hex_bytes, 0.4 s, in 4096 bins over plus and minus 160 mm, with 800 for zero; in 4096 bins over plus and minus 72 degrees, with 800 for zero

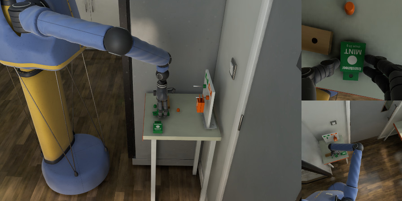R 67 1048 1360, -1 100 -1, 17 -1 -99, 55, tips 0 -39 177, 15 38 178, -15 38 178. Base. Camera 1073, 0 58 81, 100 0 0

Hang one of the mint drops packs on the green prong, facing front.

800800800800800800C5B8008777E68007B47EB8007B17EA800800800
